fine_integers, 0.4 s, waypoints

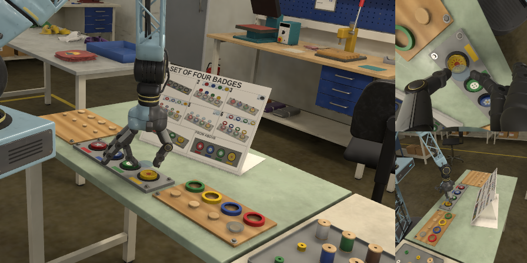R 565 -81 53, 0 0 -100, -56 83 0, 42, tips 0 -34 176, 30 116 164, 0 31 178, -30 115 165. Camera -482 -787 615, 83 43 -34, 49 -87 9
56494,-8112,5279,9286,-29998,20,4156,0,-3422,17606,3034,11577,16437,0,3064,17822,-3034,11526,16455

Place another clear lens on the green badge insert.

58537,-1383,4507,9860,-29831,-48,2675,0,-3210,17575,3034,11591,16426,0,2725,17712,-3034,11517,16464
